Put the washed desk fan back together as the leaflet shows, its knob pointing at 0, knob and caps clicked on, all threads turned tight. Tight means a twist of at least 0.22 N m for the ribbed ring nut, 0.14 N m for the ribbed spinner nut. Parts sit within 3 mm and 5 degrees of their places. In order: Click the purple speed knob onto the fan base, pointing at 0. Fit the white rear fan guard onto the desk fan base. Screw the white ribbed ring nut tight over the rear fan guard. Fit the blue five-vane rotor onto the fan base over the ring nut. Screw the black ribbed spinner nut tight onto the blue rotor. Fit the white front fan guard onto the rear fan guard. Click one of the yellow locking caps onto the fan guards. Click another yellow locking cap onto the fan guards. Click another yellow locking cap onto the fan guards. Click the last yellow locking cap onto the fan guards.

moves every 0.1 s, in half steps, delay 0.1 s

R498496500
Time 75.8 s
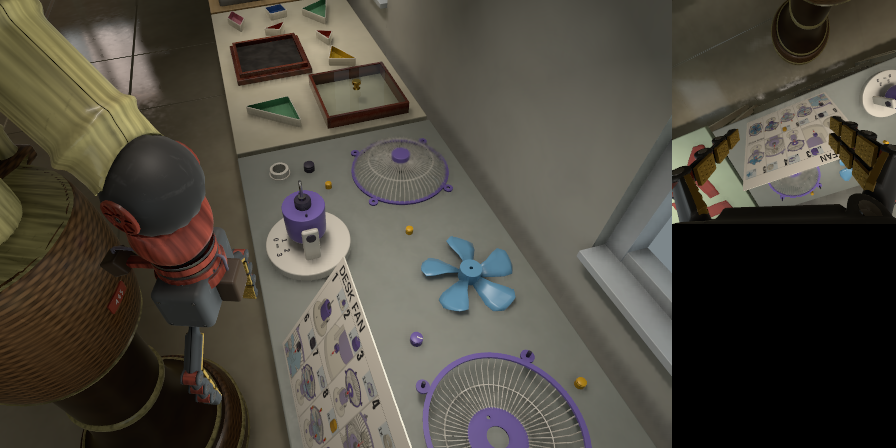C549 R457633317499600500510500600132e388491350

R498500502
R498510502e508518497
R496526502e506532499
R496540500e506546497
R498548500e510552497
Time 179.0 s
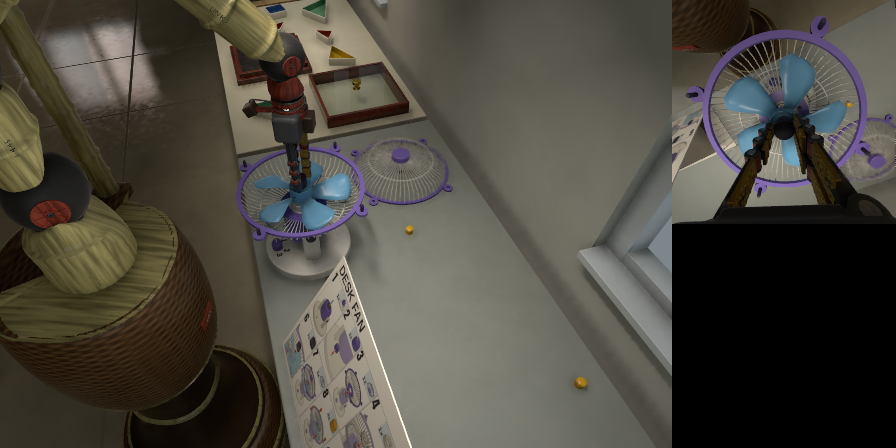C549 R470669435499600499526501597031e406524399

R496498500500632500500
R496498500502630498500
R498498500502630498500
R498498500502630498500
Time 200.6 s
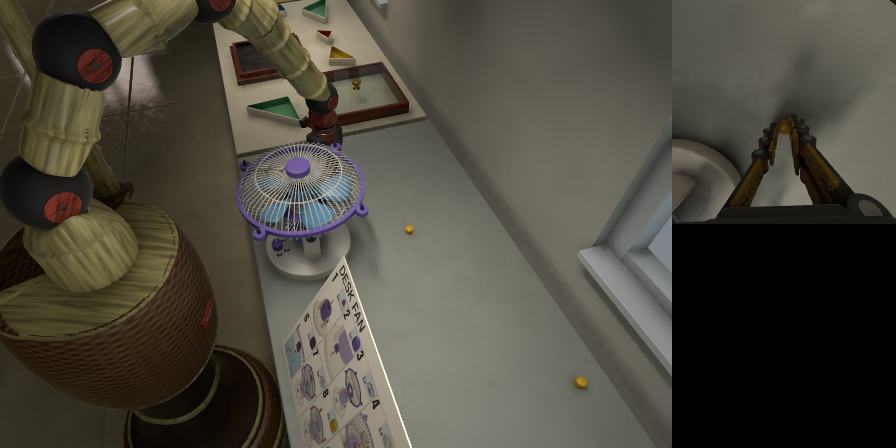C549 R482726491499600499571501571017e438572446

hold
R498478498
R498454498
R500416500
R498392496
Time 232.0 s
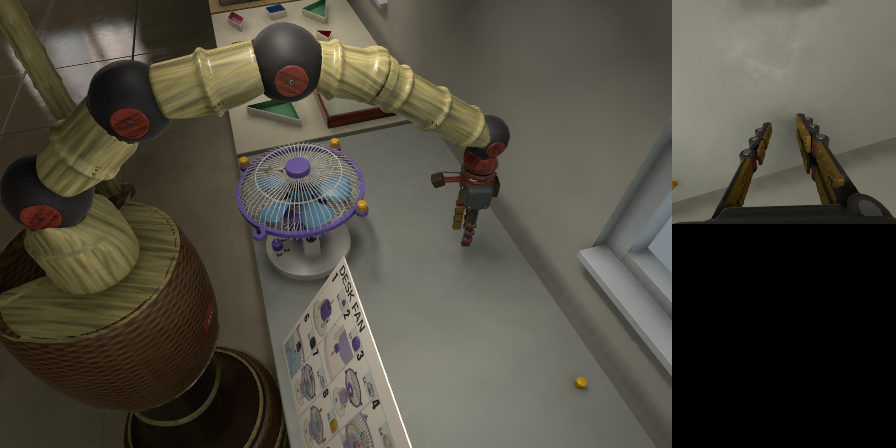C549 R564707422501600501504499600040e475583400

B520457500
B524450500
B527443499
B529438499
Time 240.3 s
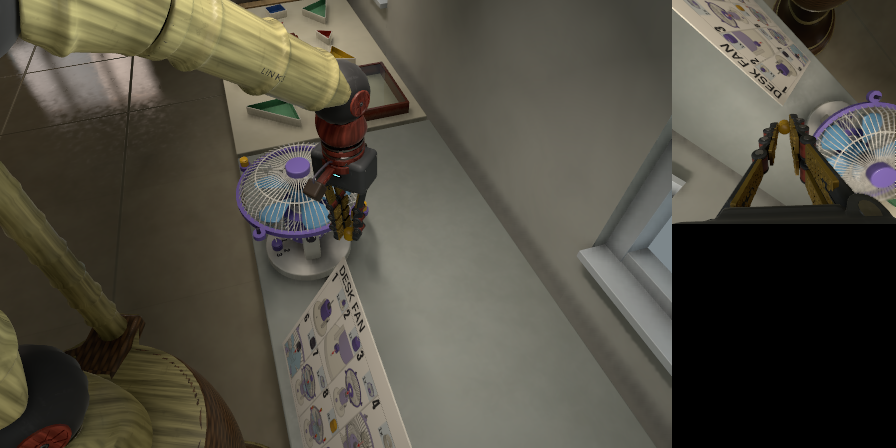C549 R494653383502600502413501549017e433524321

R370500547502470502500
R370500547502470504500
R372500545500472504500
R378500544500474502500
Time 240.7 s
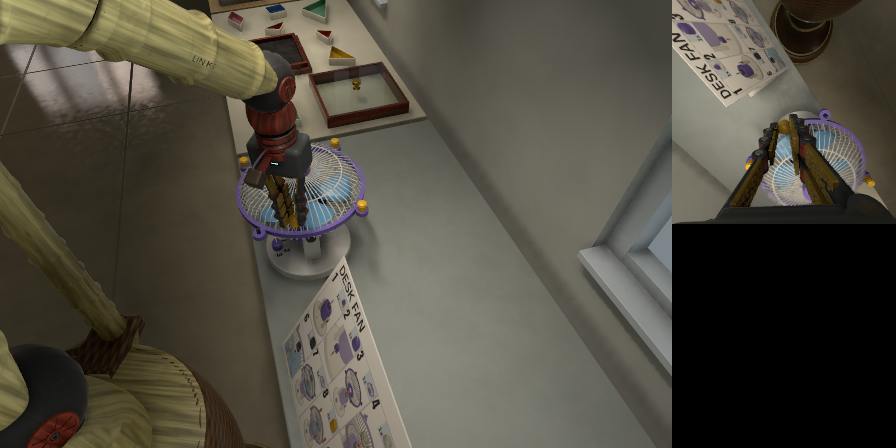C549 R469654392501600502405501530017e423521320

R397500538502478502500
R422498530502484504500
R453496517502490504500
hold
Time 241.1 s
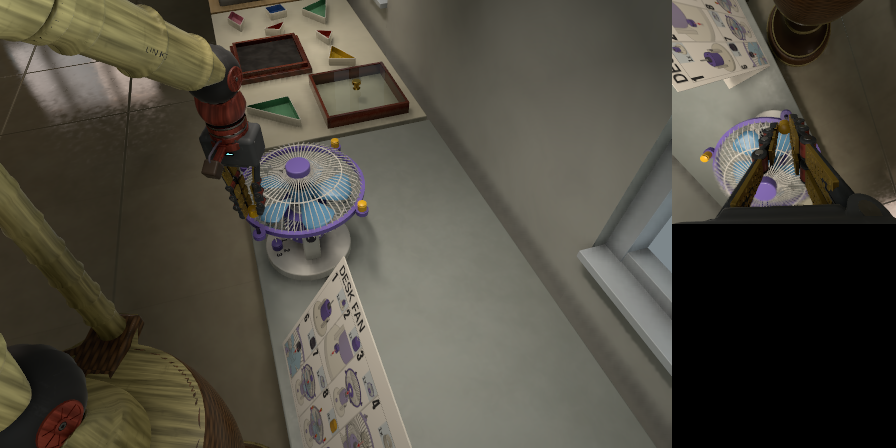C549 R450654399501600502401500517017e417521321

hold
hold
hold
hold
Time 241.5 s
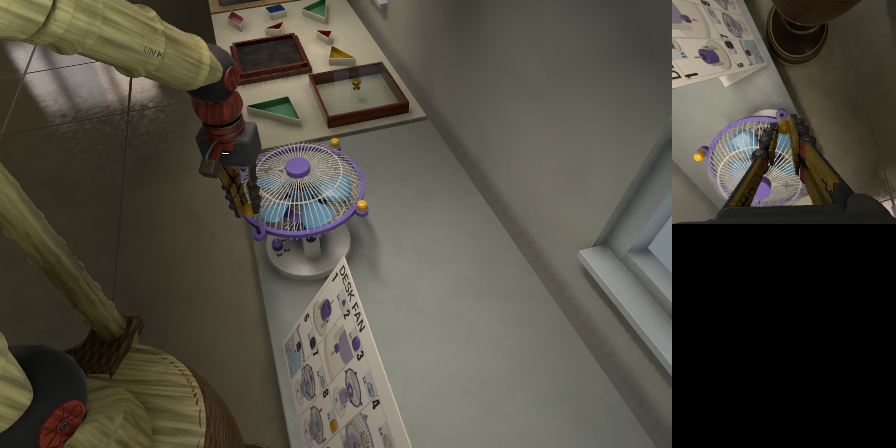C549 R449654400500600503401499516017e416521321

hold
R498498498
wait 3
R500508500
R502522502
R502538502
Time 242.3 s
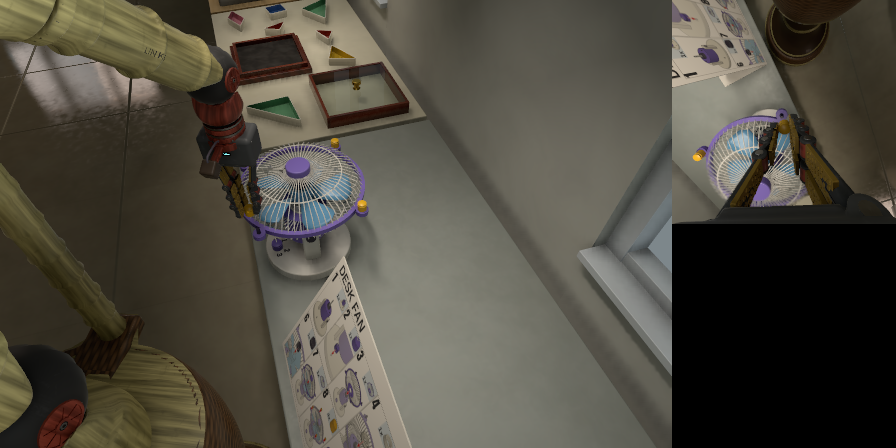C549 R449655400500600503401499516017e417521321

R502544504
R502542502
R502530502
R500516498
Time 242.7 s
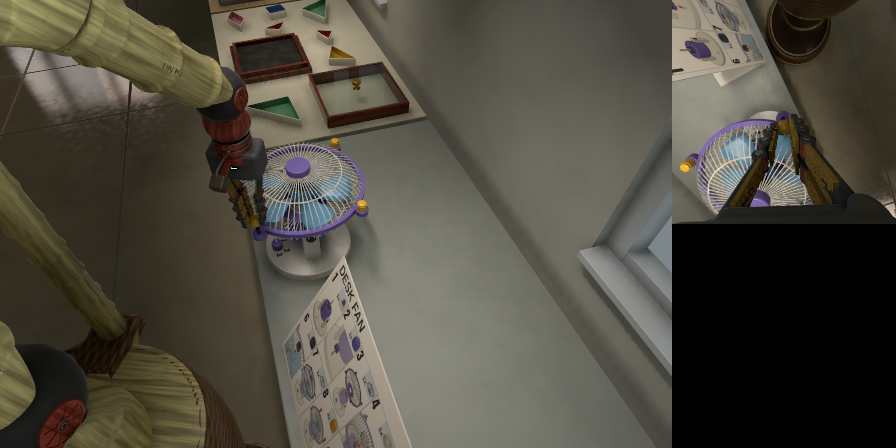C549 R450664401500600502401499516017e419524327

hold
hold
hold
hold
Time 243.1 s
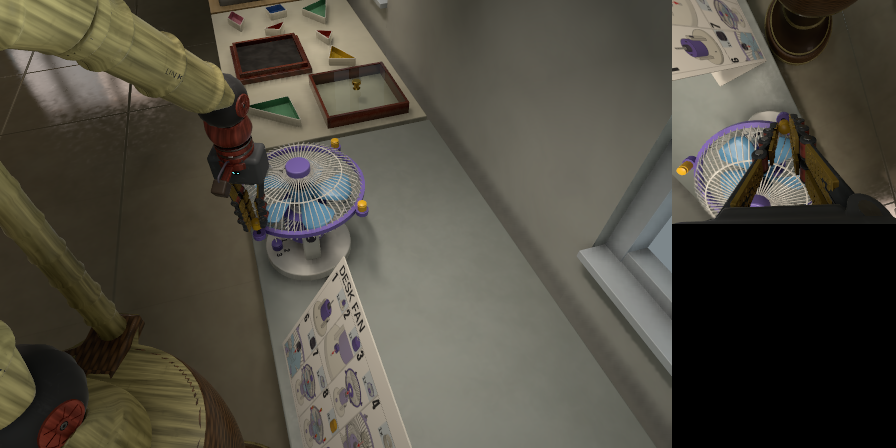C549 R451666401500600503401499516017e420525328

R498502498
R498506498
R498508498
R498506498
hold
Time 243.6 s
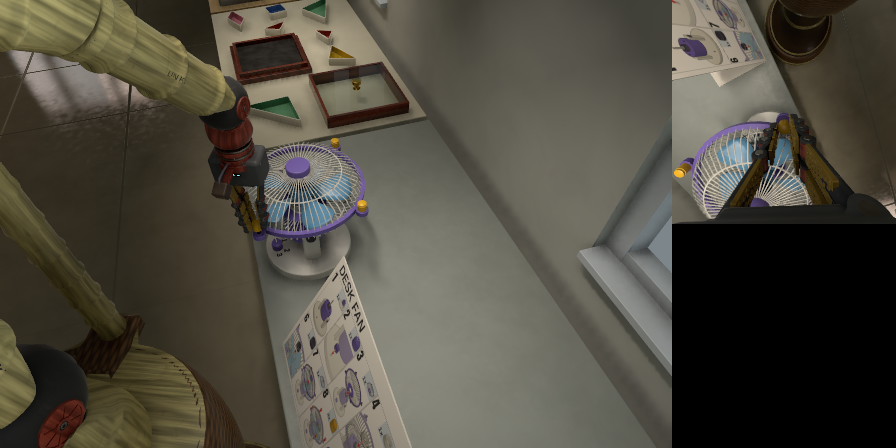C549 R451667401500600503401499516017e420525329

hold
hold
hold
R498506500
R498514500
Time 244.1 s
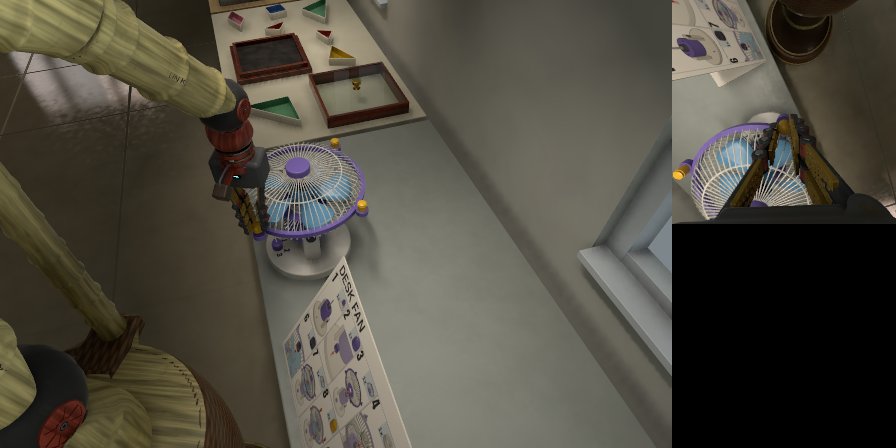C549 R451668401500600502401500516017e420526330

R498518500
R498516500
R498516500
hold
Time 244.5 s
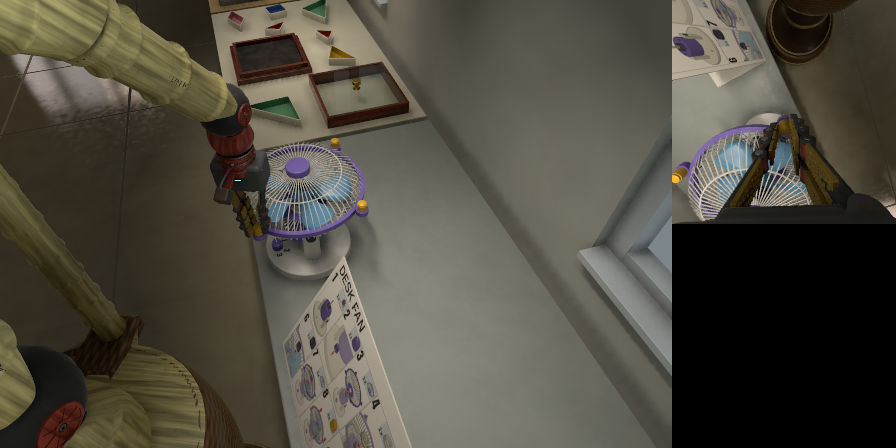C549 R451670401500600503401500516017e421526331

hold
R498504500
R498494500
R498492500
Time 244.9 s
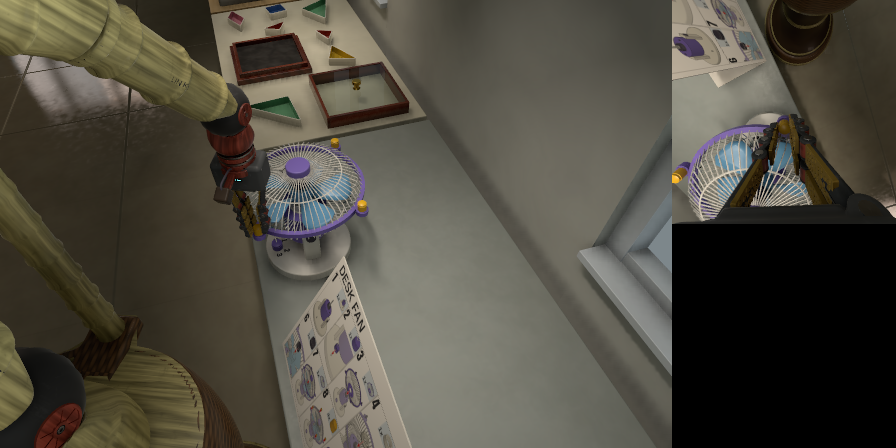C549 R451670401500600502401500516017e421527332

hold
hold
R496492500500500500513
hold
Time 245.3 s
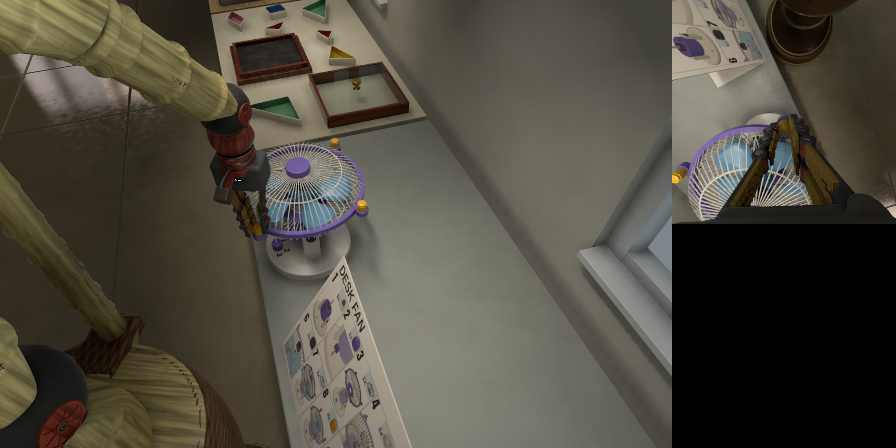C549 R451670401500600502401500516017e421526331

hold
R498492500502500500500
hold
hold
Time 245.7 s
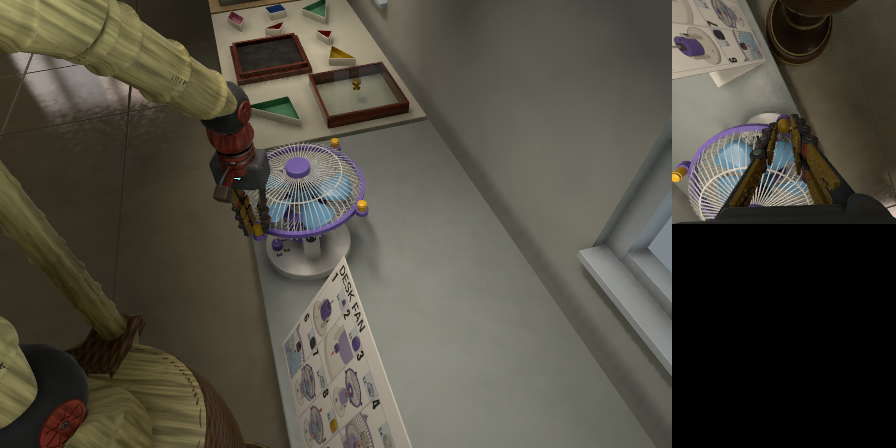C549 R451670401500600502401500516021e421526331

hold
hold
R498488498
R496470496
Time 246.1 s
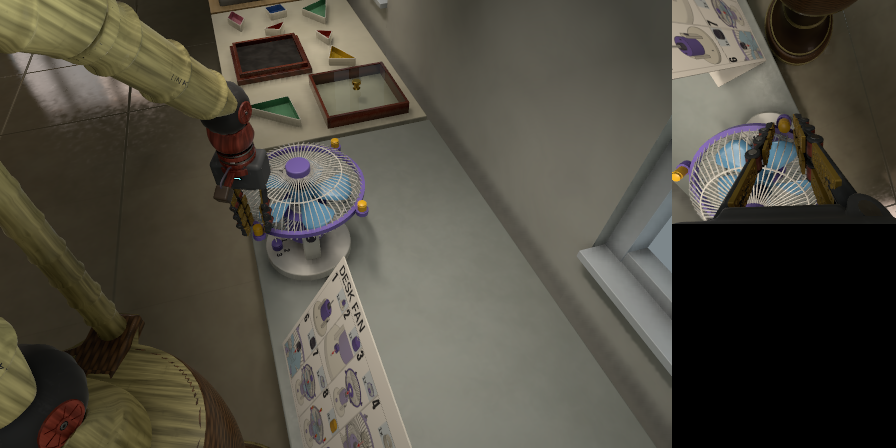C549 R451669401500600503401500516030e421526330

R493444493500504500500
R490418483500510500500
R485400471498518500540
R480388462496526500540
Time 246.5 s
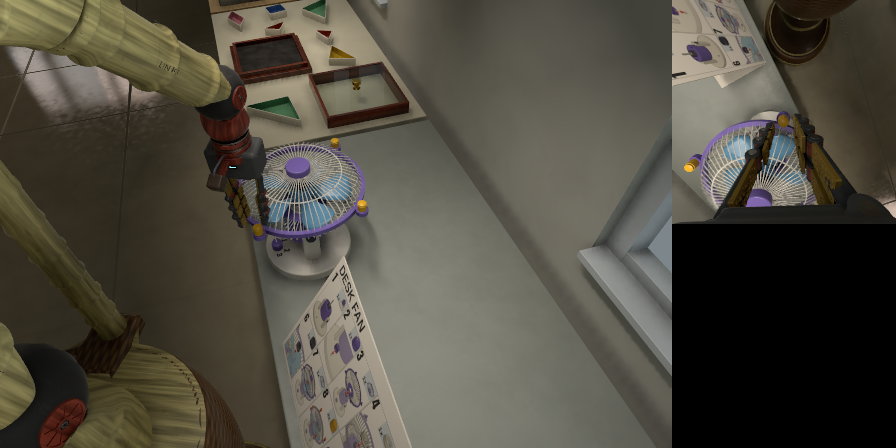C549 R450660400500600503402500519030e418523324

R478388458496528500540
R480396460496528502540
R483414466496524502540
R486436475496520502540
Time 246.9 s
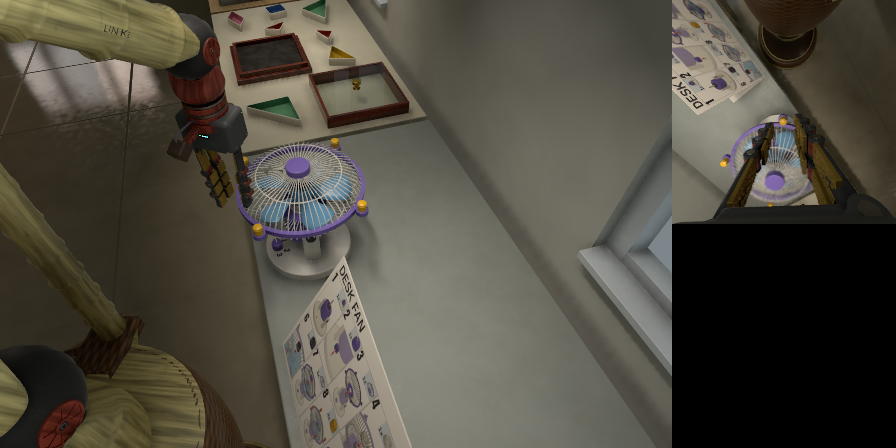C549 R446639392500600501407500536036e411517307

R490460485496512500540
R493482493496506500538
hold
hold
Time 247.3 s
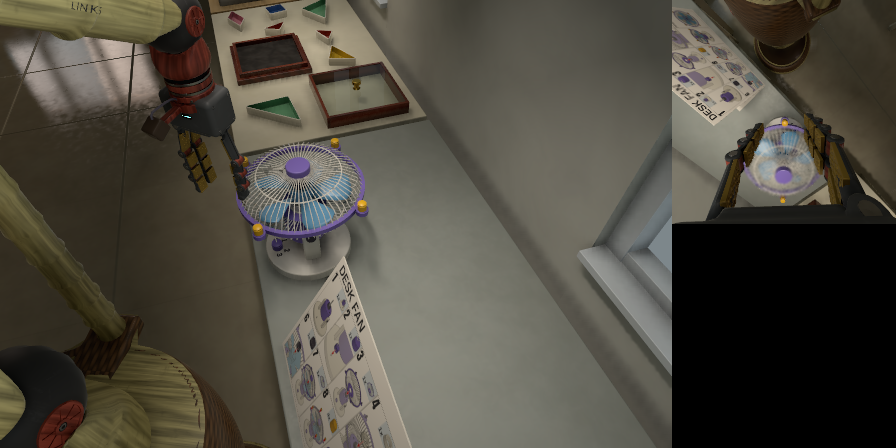C549 R445630389500600500411500545070e408515302

hold
R498496496
hold
hold
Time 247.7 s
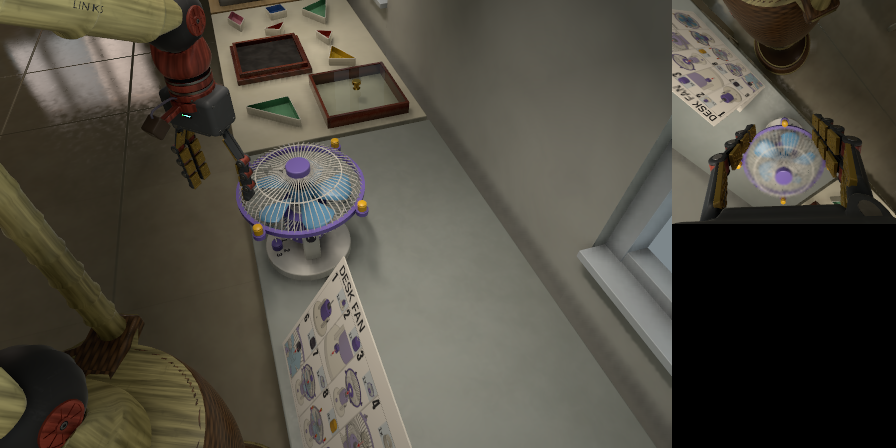C549 R445630389500600499411500545090e409515302

hold
hold
hold
hold
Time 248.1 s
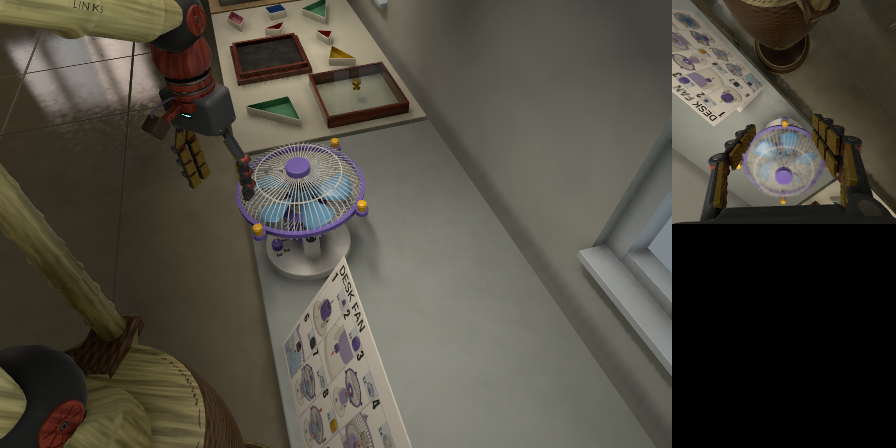C549 R445630389500600499411500545090e409515302

hold
hold
hold
hold
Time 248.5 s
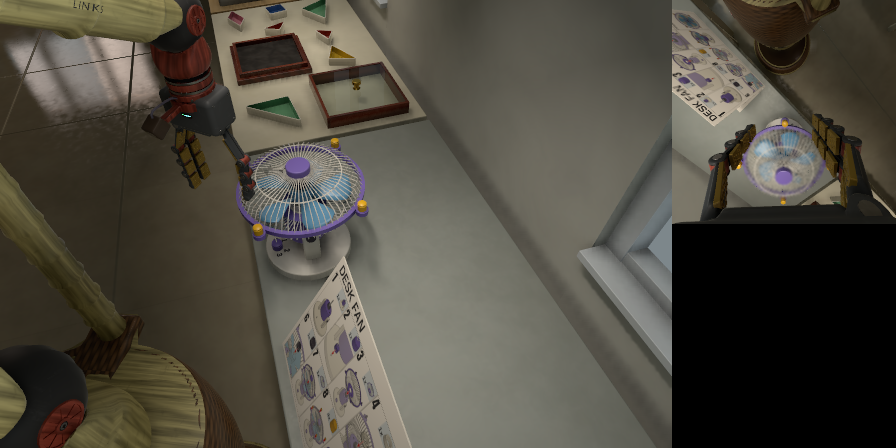C549 R445630389500600499411500545090e409515302

done
